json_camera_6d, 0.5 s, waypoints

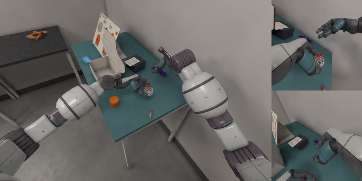R 128 -138 793, -51 35 79, 49 -64 59, 21, tips 21 29 153, 23 87 155, 8 54 92. L 69 -3 786, 80 58 16, -38 69 -62, 32, tips 22 -22 153, 22 -92 154, 9 -56 78. Base. Head 7 48. Camera 676, 0 -66 -75
{"right": {"position": [0.128, -0.138, 0.793], "rotation": [-0.711, -0.685, -0.158, 0.486, -0.642, 0.594], "gripper": 0.021, "thumb": [0.021, 0.029, 0.153], "index": [0.023, 0.087, 0.155], "middle": [0.008, 0.054, 0.092]}, "left": {"position": [0.069, -0.003, 0.786], "rotation": [0.465, -0.438, -0.769, -0.376, 0.689, -0.620], "gripper": 0.032, "thumb": [0.022, -0.022, 0.153], "index": [0.022, -0.092, 0.154], "middle": [0.009, -0.056, 0.078]}, "base": [0.000, 0.000, 0.000], "head": [0.130, 0.845]}

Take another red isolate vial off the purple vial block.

{"right": {"position": [0.177, -0.220, 0.973], "rotation": [-0.531, -0.847, -0.009, 0.761, -0.482, 0.433], "gripper": 0.021, "thumb": [0.021, 0.029, 0.153], "index": [0.023, 0.086, 0.155], "middle": [0.008, 0.055, 0.092]}, "left": {"position": [0.069, -0.002, 0.786], "rotation": [0.465, -0.439, -0.769, -0.377, 0.688, -0.620], "gripper": 0.017, "thumb": [0.025, -0.057, 0.144], "index": [0.027, -0.058, 0.145], "middle": [0.009, -0.056, 0.078]}, "base": [0.000, 0.000, 0.000], "head": [0.128, 0.845]}
